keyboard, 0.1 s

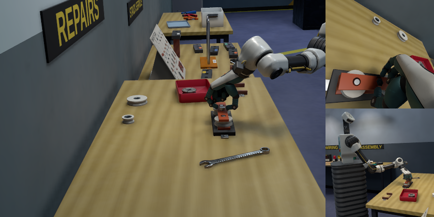R 169 487 1339, 1 100 0, -87 1 49, 15, tips 17 26 106, 17 67 108, 6 44 67, -10 43 59, -21 40 53. Base. Camera 534, -1 33 94, 100 4 0

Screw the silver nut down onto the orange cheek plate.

> a1 q11 x1 thumb -1 1 0 middle 0 0 3 ring 0 1 2
